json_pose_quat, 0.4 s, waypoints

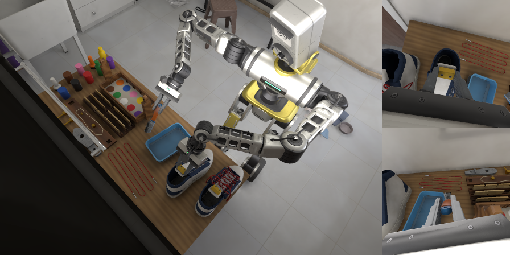R 422 -359 955, 83 0 -55, 6 -99 9, 22. L 564 -93 962, 45 -5 -89, -12 -99 0, 35. Base. Camera 820 93 1859, -41 -27 -87, -62 78 5
{"right": {"position": [0.422, -0.359, 0.955], "rotation": [0.026, 0.880, 0.046, 0.473], "gripper": 0.022}, "left": {"position": [0.564, -0.093, 0.962], "rotation": [0.014, 0.971, -0.056, 0.231], "gripper": 0.035}, "base": [0.000, 0.000, 0.000]}

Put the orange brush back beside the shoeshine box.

{"right": {"position": [0.401, -0.401, 0.887], "rotation": [0.049, 0.838, 0.018, 0.544], "gripper": 0.000}, "left": {"position": [0.564, -0.094, 0.962], "rotation": [0.013, 0.971, -0.056, 0.230], "gripper": 0.000}}
